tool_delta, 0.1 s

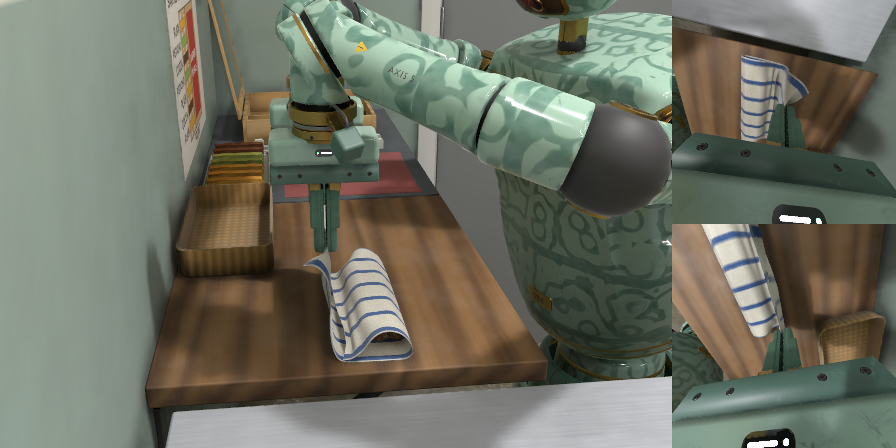R -28 312 837, 0 100 -1, -100 0 -6, 2. L -18 313 700, -1 100 2, -100 -1 -6, 2. Base. Camera 448, -1 39 92, 100 2 0

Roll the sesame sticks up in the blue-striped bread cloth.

R499464497501500500499 L501464497501500500498 B500500500
